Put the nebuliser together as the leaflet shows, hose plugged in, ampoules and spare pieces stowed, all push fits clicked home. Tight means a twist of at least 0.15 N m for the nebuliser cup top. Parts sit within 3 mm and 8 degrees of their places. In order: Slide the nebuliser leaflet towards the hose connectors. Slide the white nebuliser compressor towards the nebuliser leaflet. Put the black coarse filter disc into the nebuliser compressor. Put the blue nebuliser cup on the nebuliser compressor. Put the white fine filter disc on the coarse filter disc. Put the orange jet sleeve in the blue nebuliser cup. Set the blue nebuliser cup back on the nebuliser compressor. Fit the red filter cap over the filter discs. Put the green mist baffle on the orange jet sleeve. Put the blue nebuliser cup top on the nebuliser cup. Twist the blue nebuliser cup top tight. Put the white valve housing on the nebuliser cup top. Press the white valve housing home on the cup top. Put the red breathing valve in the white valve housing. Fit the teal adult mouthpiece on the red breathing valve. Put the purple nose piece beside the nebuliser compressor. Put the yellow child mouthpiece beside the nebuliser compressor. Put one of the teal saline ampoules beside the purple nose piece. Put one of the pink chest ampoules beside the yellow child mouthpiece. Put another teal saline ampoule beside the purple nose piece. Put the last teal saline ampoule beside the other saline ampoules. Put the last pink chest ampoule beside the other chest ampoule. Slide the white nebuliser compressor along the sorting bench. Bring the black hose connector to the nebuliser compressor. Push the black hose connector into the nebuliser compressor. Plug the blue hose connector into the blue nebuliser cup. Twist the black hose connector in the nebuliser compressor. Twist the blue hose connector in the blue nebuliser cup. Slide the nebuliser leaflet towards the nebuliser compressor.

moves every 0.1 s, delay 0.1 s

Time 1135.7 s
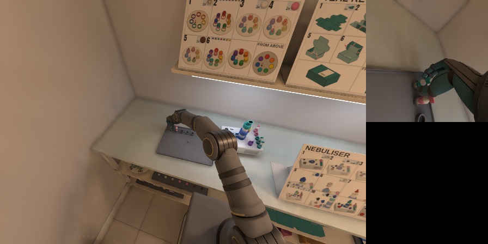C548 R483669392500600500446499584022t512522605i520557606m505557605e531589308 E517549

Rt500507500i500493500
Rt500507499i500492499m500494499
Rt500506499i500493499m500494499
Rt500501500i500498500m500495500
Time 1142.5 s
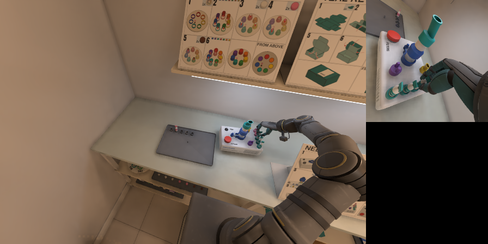C548 R608652364495600502447496585007t512529605i520548606m506549605e592576279 E517549

R500507500
hold
hold
Rt503509498i499494498m499497499
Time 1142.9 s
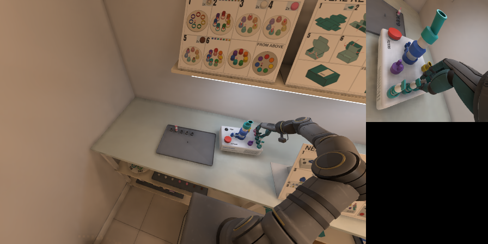C548 R608654364495600502447496585007t512529605i520548606m506549605e592577280 E517549

hold
hold
Rt501504499i499497499m500499500
Rt499500500i499500500m501500500
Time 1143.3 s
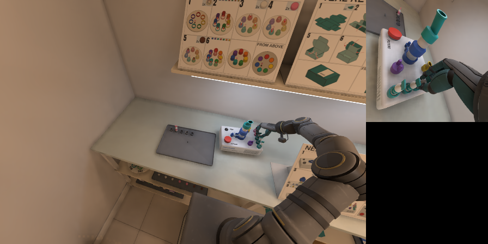C548 R608654364495600502447496585006t512529605i521548606m505549605e592577280 E517549

R500499501t500499500i500501500m501501500
R500496501t500498500i500502500m500502500
R500486500t500498500i500502500m500503500
R500473500t500497500i500503500m500504500
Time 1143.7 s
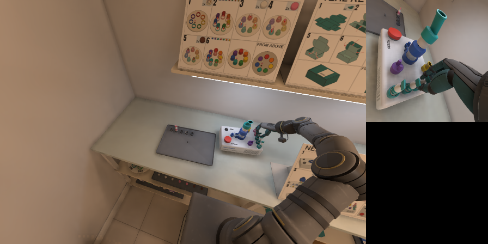C548 R608654364495600502447496585010t511527605i520550606m506550605e592577280 E517549

R497456499500502500500t501494500i500508500m500507500
R493443499501505499500t501496499i500507499m500505500
R482437499501509498500i500504499
R470437499502512496500
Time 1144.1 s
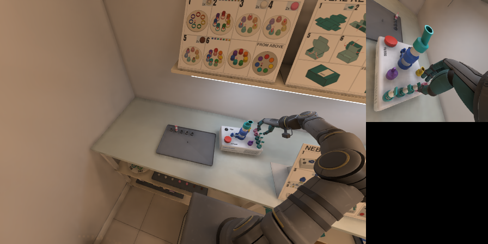C548 R608645364495600502448496585019t512523605i520554606m506555605e589572278 E517549

R456442501502512495500
R446450503502510495500
R437458505501506495500
R432466507501503495500
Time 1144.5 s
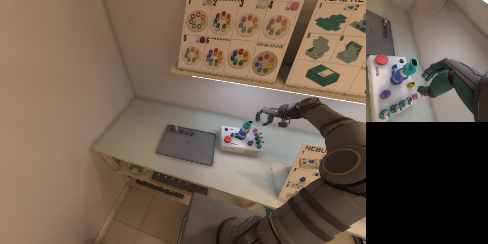C548 R598626364499600505458496591022t512522604i520557605m506557605e577557272 E517549

R429474510501500495500
R427480512501497496500
R426485513501494496500
R426490514501492497500
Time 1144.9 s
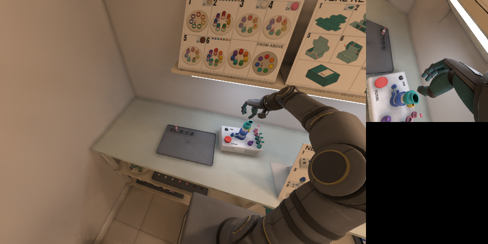C548 R578616366505600506461497592022t512522604i520557605m506557605e564550268 E517549

R426495515501490497500
R426499516501489497500
R426504517501488497500
R426508517501488497500
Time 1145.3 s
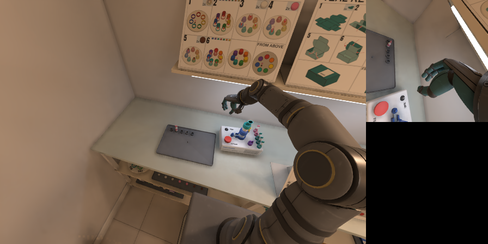C548 R552613372509599508452498588022t512522604i520557605m506557605e558550270 E517549

R427513518501487498500
R428518518501486498500
R430523519501486498500
R432528519501486499500
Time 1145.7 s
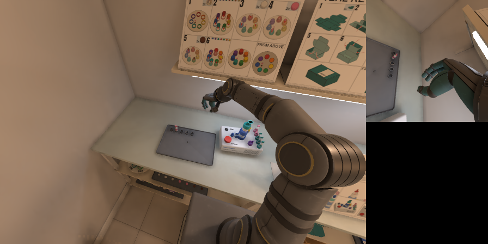C548 R529616377511599509440499580022t512522604i520557605m506557605e555552278 E517549

R435533519501487499500
R438539518501487499500
R442545518501488499500
R448550517501490499500
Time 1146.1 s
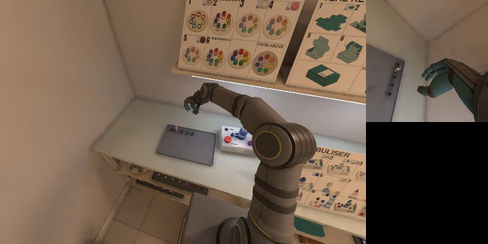C548 R508626383511599511429500571022t512522604i520557605m506557605e550560290 E517549

R455556516501492500500
R463559513501493500500
R474558510
R484553507
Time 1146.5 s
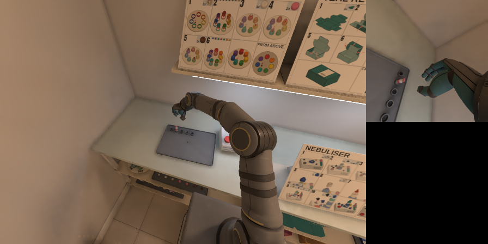C548 R497639388511599513423500564022t512522604i520557605m506557605e546571301 E517549

R493544504
R497534502
R500521500
hold
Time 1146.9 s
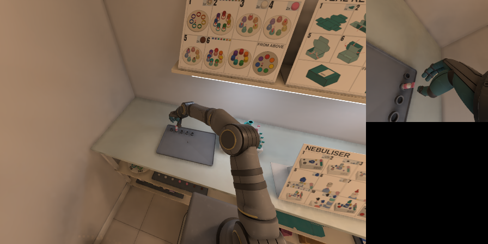C548 R491655390511599513421500561022t512522604i520557605m506557605e543580306 E517549

hold
hold
hold
hold
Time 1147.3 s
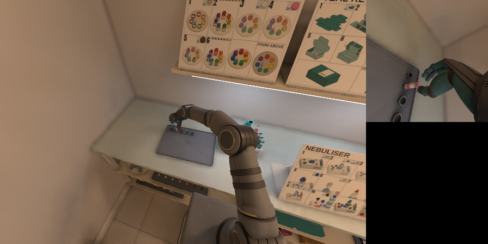C548 R491659390510598514421500561022t512522604i520557605m506557605e543581307 E517549

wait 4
R502499500
hold
hold
R501499499
hold
hold
R501502499500499500500
R502506499
R502511499
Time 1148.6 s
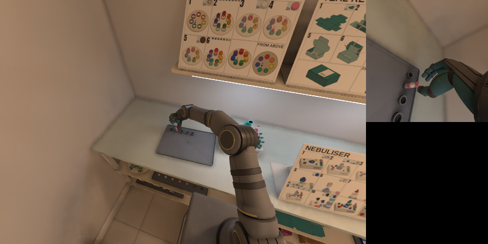C548 R491659390510598514421500561022t512522604i520557605m506557605e543581307 E517549

R502515499
R501516500
R501516500
R501514500
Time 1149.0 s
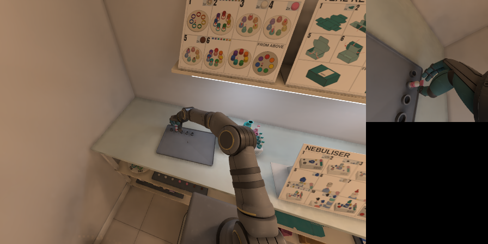C548 R491663390510599514420500560022t512522604i520557605m506557605e543583308 E517549

R501513499
R501510500
R501508500
R501505500
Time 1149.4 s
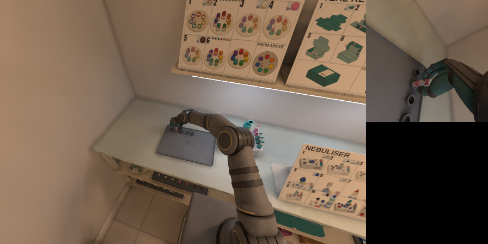C548 R491668390510598514420500560022t512522604i520557605m506557605e543585309 E517549

R501503499
hold
hold
hold
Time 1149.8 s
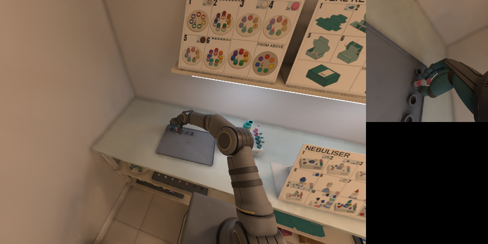C548 R491669390510598514420500560022t512522604i520557605m506557605e543586309 E517549

Rt500502500i500497500m500497500
Rt500504500i500495500m500495500
Rm500495500
Rt500504500i500495500m500494500
Rt500503500i500495500m500494500
Rt500503500i500495500m500494500
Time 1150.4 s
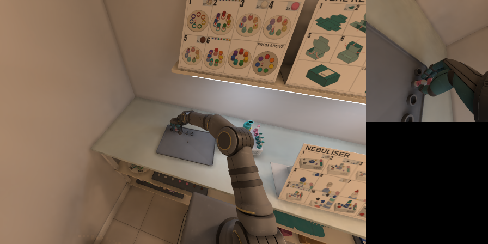C548 R491669390510598514420500560013t512526604i520552605m506551606e543586309 E517549

Rt500499500i500495500m500498499
Ri500494500m500500499
Rt500502500i499499500m500497499
Rt501508498i499499499m500496499
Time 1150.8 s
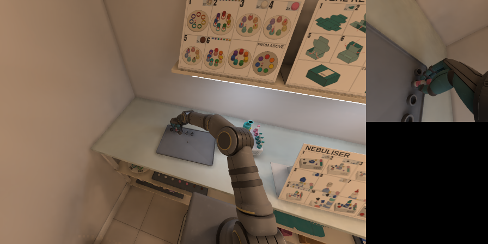C548 R491669390510598514420500560010t512525605i521547606m506548605e543586309 E517549

R501497500
R501488500t501508498i499498499m499496499
R503476502500501500500i499497499
R512465511498504501500i499496499m499495498
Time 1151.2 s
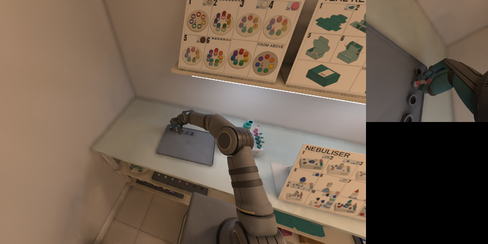C548 R491669390510598514420500560008t513527604i520547606m506548606e543585309 E517549

R524460520497507503500
R540461528496508504500
R553465529496508504500
R564472526497507502500
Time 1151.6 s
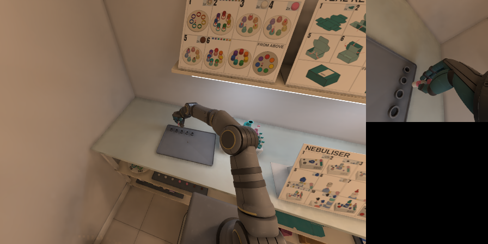C548 R497657394509599511424500565007t513527604i520547606m505547606e545583308 E517549

R570477521499505501500
R574481515
R576484510
R577487504501500499500t499506499
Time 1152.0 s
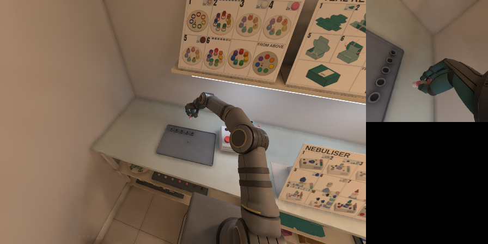C548 R514650401508599508428500569007t513527604i520547606m505547606e554584308 E517549

R577490500502498498500
R577492495503497497500
R577493491503496497500
R576494487503496497500
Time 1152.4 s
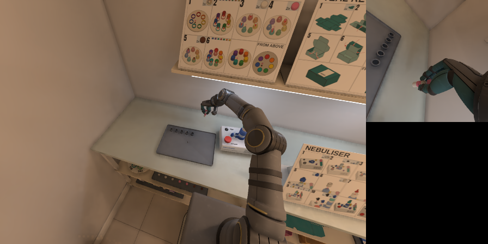C548 R535648403509599510428500569007t512527605i520546606m505547606e562585306 E517549

R576494484503495497500
R575496480502494498500
R574496477502494498500
R573497474502494498500e537503478
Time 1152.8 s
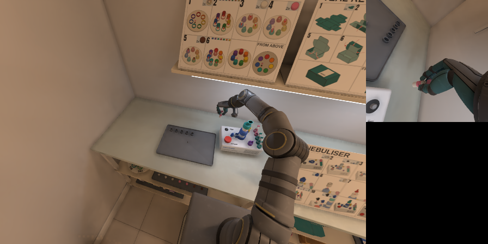C548 R558646399512598514424500565007t512527605i520546606m505547606e574583301 E517549

R572496471502494498500
R570496467502493499500
R569496463501493499500
R565497459500494500500
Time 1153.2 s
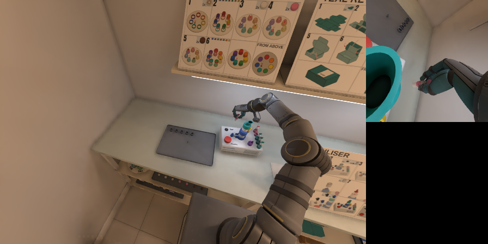C549 R585647389513598517419500559007t512527605i520546606m505547606e587587293 E517549

R560497457499495501500
R549499458497496502500t500508498m500495498
R538502462496497502500t500509497
R523509473t500510497m500494497
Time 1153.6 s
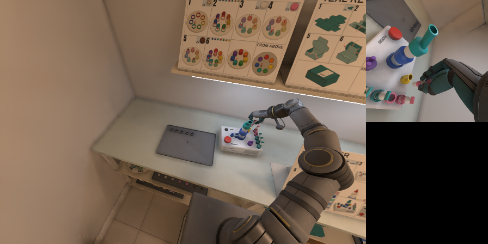C549 R605646377511598518416499554007t512527605i520546606m505547606e595587285 E517549

R512515485
R504514494t500509498
R502509498499500500500
hold
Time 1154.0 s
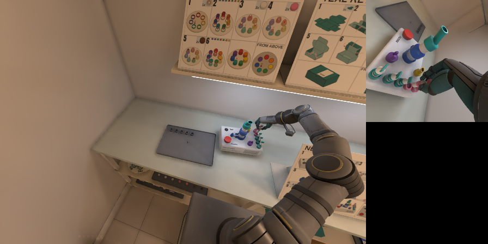C549 R610650370509598515415500553007t512527605i520546606m505547606e598588282 E517549

hold
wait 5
R499500500
hold
hold
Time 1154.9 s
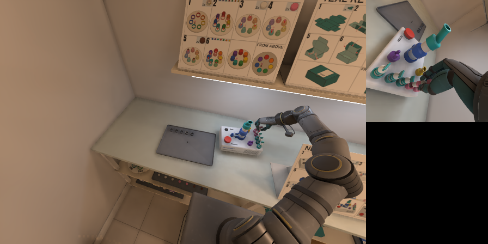C549 R611651370509598515415500553007t512527605i520546606m505547606e598589282 E517549

hold
R499504501499502499500
R499508501498504498500
R499510501
R499509500
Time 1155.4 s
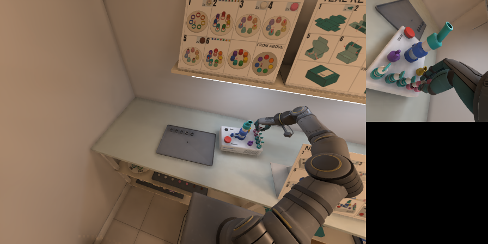C549 R610652370511599513416502555007t512527605i520546606m505547606e598589282 E517549

R499508500
R500508500
R500509500
R500509500
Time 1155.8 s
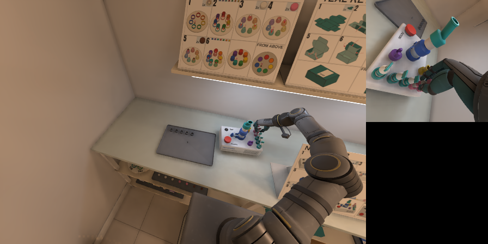C549 R610655370512599513417503556007t512527605i520546606m505547606e598589283 E517549

R500507500
hold
hold
hold
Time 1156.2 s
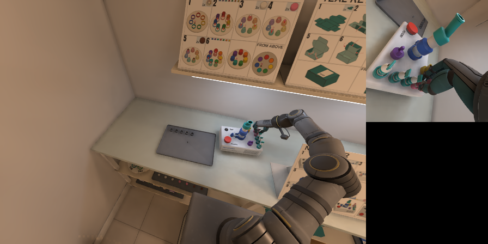C549 R610657370512599513417503556007t512527605i520546606m505547606e598590283 E517549

Rt500505499i500499500m500497499
R500500501t500501500i500501500m500500501
R500499501t500499500m500501500
R500498500t500498500i500502500m500502500
R500494500t500498500i500502500m500502499
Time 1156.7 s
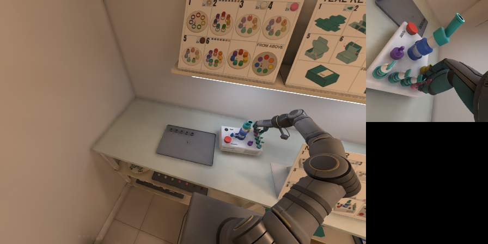C549 R610657370512598513417503556009t512526605i520547606m505548606e598590283 E517549

R500489500t500497500i500503500m500503500
R500482500t501495500i500508500m500507500
R500478500t501498500i500507500m500506500
R500478500t501500499
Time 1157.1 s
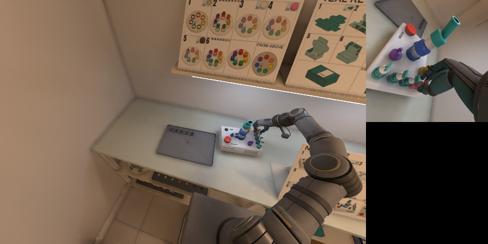C549 R610655370512599513417503556014t512523605i520550606m505550606e598589282 E517549

R500480500
R500486500
hold
hold
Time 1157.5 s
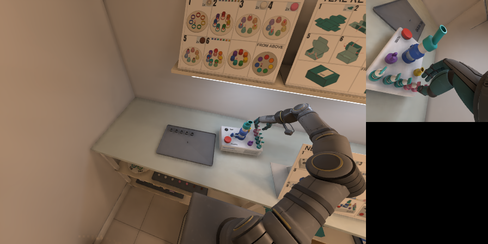C549 R610649370512599513417503556020t513522604i520556606m505555606e597586282 E517549

hold
hold
R499498490501503499500t500498500i500502499m500503499
R497497478502506497500t500492500i500508499m500508499
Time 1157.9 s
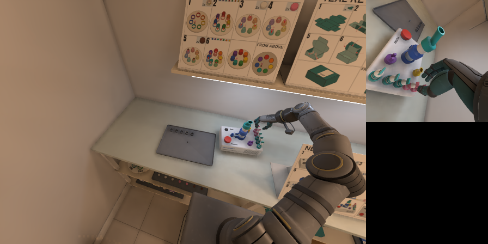C549 R610647370512599513417503556021t513522604i520556606m505555606e597586282 E517549

R494497462505507495500t500487500i500513500m500514500
R490499449507507492500t500483500i500517500m500517500
R483504441510502488500t500482500i500518500m500518500
R476509438512495484500
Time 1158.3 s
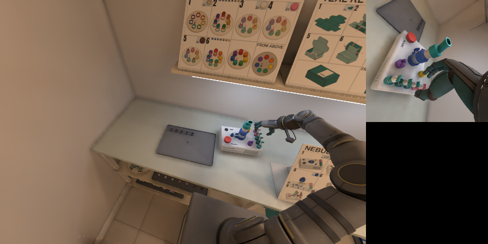C549 R609647359519597517421504562050t512509605i520571605m505571605e597576270 E517549

R468518443513485483500
R463524453514477483500
R460530467515470485500
R460533480515467487500
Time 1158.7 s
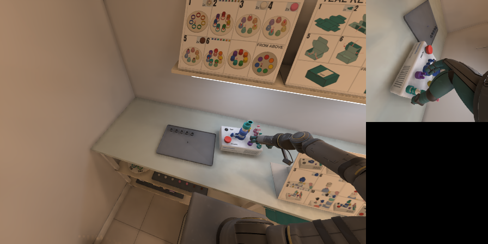C549 R601650344531589532416510554069t512499604i520580605m505580605e594566252 E517549

R461537491513467490500
R464539499511469493500
R471541503508474495500
R478539504505481497500
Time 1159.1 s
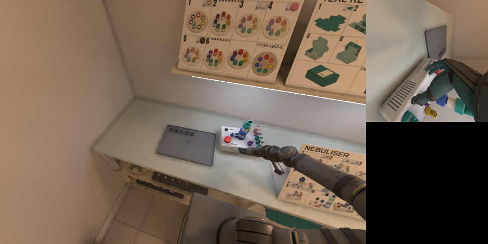C549 R588663340525578557403516520069t512498604i520580605m505580605e601575245 E517549

R486534503503488499500
R492527502501493500500
R496518501
hold
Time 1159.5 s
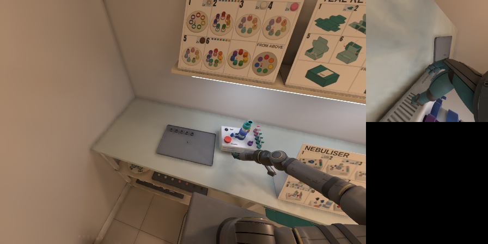C549 R583673341518575563402517507069t512498604i520580605m505580605e607585249 E517549

hold
hold
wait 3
R501500503500501500500
R502500507
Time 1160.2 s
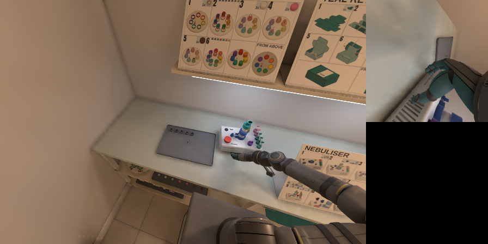C549 R583675341517576563402517506069t512498604i520580605m505580605e608587250 E517549

R503500510500502500500
R503499511500502500500
R503499509
R502500507
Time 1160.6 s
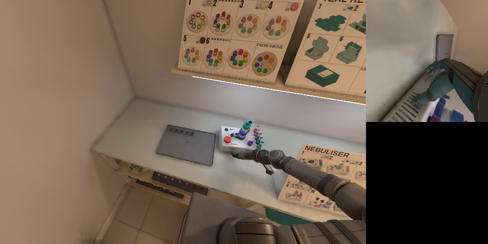C549 R583675344518576563402517508069t512498604i520580605m505580605e608587252 E517549

R501500506500501500500
R501500505
R501500506t499500500
R501500508
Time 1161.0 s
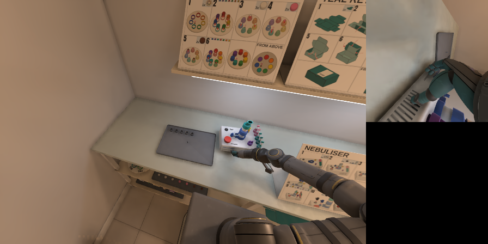C549 R584675345519576563402517509070t514498604i520580605m506580605e608587253 E517549

R501500511500501500500
R501501515t497500500m498501501
R502501518t495500500
R502501521501502499500t494501500
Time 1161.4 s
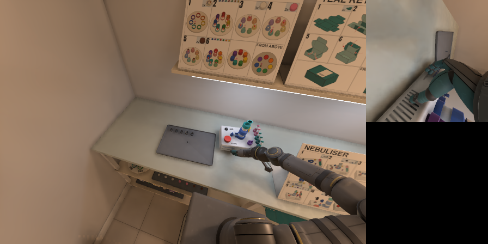C549 R583674347519576562402517509070t517497604i520580605m508580605e608587255 E517549

R502501523t492501500m496500501
R502501525501503500500t491501500m495499501
R502500526t489501500m495498501
R502500527500503500500t488501500m495497501
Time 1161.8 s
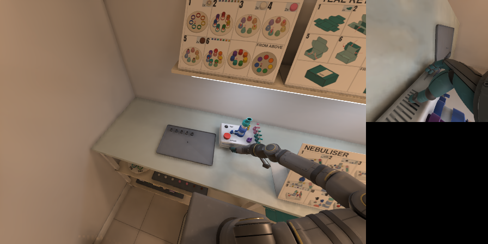C549 R584675353520576562402517511072t518497605i520580605m508583605e607588259 E517549

R502500528t487502499m494496500
R502500528501502499500t490502499i500499500m496499500
R503500529501502499500t494510501i500495501m498496500
R503500529501503499500t497518501i499492501m500492500
